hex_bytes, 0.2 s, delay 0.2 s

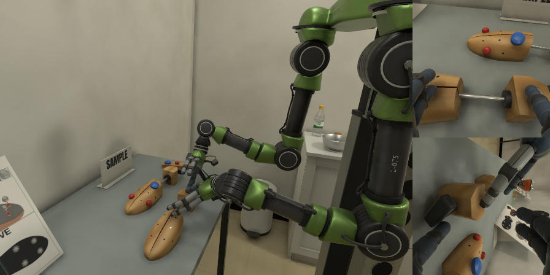R -47 458 857, -28 41 -87, -4 -91 -41, 85, tips 0 -49 146, 12 53 146, -12 53 147. L -58 466 742, -79 56 24, 30 1 95, 116, tips 0 67 146, 12 -67 147, -12 -66 147. Base. Camera 543, 2 32 95, 100 -5 0

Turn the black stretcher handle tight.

8C57F681580080080045580080080080080080080080080080080080080080080032A800800800800800800800800800800800800
